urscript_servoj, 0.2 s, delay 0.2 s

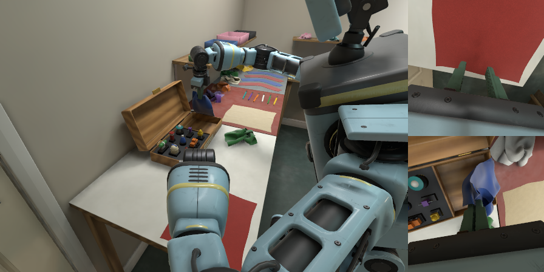R joints 119 37 -91 78 81 -98 40, 603 -297 986, 5 -23 -97, 0 -97 23, 2. L joints 102 65 -93 132 76 -82 -22, 364 272 862, 0 0 -100, -100 0 0, 38. Torso joints 424. Base. Camera 228 594 1374, 31 -78 -55, -92 -38 3
servoj([2.0746, 0.6464, -1.5913, 1.3655, 1.4101, -1.7172, 0.6964]) # right
rq_move(250) # right
servoj([1.7775, 1.1372, -1.6287, 2.2971, 1.3197, -1.4396, -0.3890]) # left
rq_move(168) # left
set_torso([0.424])
set_base([0.000, 0.000, 0.0000])

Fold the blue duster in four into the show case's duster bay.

servoj([2.0284, 0.6352, -1.5737, 1.3693, 1.4593, -1.6351, 0.7364]) # right
rq_move(255) # right
set_base([0.000, 0.000, -0.0002])
